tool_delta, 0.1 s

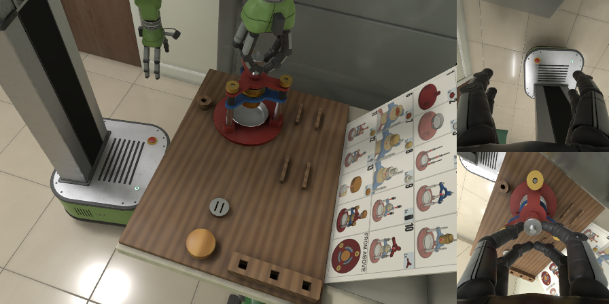R 93 460 556, 0 100 0, 96 0 28, 23, tips 19 -19 147, 18 20 147, -18 8 142, -18 -7 143. L -209 831 987, 0 100 0, -12 0 -99, 126, tips 18 74 147, 18 -74 147, -18 -74 147, -18 74 147. Base. Camera 1526, 5 81 58, 100 -6 0

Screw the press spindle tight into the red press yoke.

R502491500500500563485t500510497i499484495m500500499r500499500 L500500500500500500500 B500500500
